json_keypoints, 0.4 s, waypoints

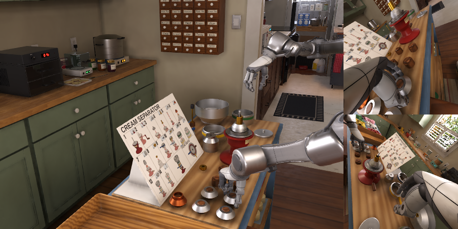R 522 -189 267, 0 0 -100, 76 65 0, 30, tips 15 28 134, 26 74 135, 7 74 136, -11 43 71. L 475 366 35, 1 0 -100, -64 76 -1, 57, tips 13 -15 134, 26 -88 136, 7 -88 135, -11 -43 71. Base. Camera 267 1254 679, 41 -84 -35, -90 -43 -2
{"right": {"points": [521.8, -188.8, 387.0, 502.9, -204.6, 266.9, 541.0, -172.4, 267.1], "thumb": [14.8, 27.7, 134.4], "index": [26.0, 74.0, 135.2], "middle": [6.6, 73.7, 135.5], "ring": [-10.8, 43.4, 71.2]}, "left": {"points": [473.8, 365.5, 155.2, 450.6, 394.8, 34.9, 499.9, 336.2, 35.5], "thumb": [12.8, -14.9, 133.7], "index": [25.7, -87.7, 135.6], "middle": [6.8, -87.8, 135.3], "ring": [-10.8, -43.0, 70.9]}, "base": [0.0, 0.0, 0.000]}

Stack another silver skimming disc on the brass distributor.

{"right": {"points": [521.7, -188.8, 387.0, 502.8, -204.6, 267.0, 541.0, -172.3, 267.1], "thumb": [14.9, 28.1, 134.5], "index": [26.0, 74.1, 135.3], "middle": [7.0, 74.3, 135.0], "ring": [-10.8, 43.7, 70.5]}, "left": {"points": [473.4, 366.0, 155.4, 455.8, 388.1, 35.1, 493.8, 343.0, 35.7], "thumb": [13.8, -30.5, 131.8], "index": [24.8, -79.9, 134.7], "middle": [6.8, -80.3, 134.0], "ring": [-10.8, -43.5, 68.4]}, "base": [0.0, 0.2, 0.000]}
